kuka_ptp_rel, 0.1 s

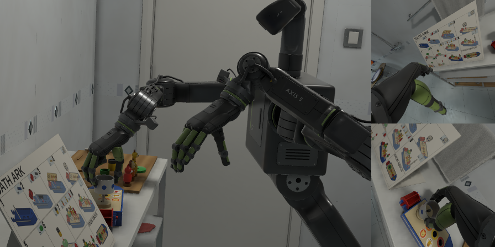R joints 84 15 -87 96 52 -72 61, 508 64 116, 2 0 -100, 91 42 1, 45, tips 15 16 124, 24 76 125, 6 76 125, -10 43 56, -22 42 51. L joints 96 104 -60 138 86 -94 52, 296 402 267, -1 0 -100, -94 -35 0, 96, tips 15 12 123, 21 -106 124, 4 -106 125, -13 -107 122, -28 -104 102. Torso joints 413. Base. Camera 456 1646 613, -10 -97 -21, -99 8 6

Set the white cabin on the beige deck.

R: PTP_REL {A1 -0.16, A2 -0.01, A3 -0.54, A4 -0.15, A5 -0.31, A6 0.51, A7 0.25}
R: GRIP(30.0)
L: PTP_REL {A1 0.10, A2 -0.08, A3 0.19, A4 -0.19, A5 0.18, A6 -0.22, A7 -0.14}
SET_torso({t1 -1.4})
